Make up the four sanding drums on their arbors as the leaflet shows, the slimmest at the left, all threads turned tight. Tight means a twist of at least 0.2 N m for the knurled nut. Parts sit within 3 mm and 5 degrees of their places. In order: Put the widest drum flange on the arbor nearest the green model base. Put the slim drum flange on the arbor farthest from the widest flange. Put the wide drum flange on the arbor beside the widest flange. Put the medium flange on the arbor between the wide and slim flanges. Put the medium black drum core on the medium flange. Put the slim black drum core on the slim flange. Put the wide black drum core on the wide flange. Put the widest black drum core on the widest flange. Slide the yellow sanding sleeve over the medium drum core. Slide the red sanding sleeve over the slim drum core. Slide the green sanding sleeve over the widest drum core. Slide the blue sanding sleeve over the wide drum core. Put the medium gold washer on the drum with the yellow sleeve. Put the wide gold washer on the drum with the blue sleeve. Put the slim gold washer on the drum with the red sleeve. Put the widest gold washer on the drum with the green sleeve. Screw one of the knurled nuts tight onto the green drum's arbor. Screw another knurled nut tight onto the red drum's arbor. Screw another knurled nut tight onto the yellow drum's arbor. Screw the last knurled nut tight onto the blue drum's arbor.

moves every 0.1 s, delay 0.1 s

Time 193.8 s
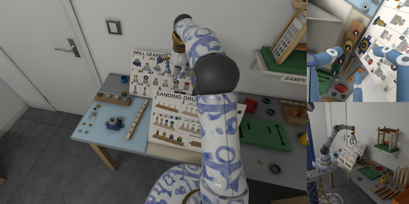C552 R530628395501600504523496597064t500460646i535520646m466520646e535556312

B503509500
B507518500
R498500501 B511528500
B515537500
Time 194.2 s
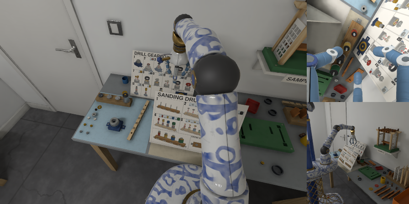C552 R530628395501600504523496597064t500460646i535520646m466520646e534556313

B518546500
B521553501
B523558501
B524561500
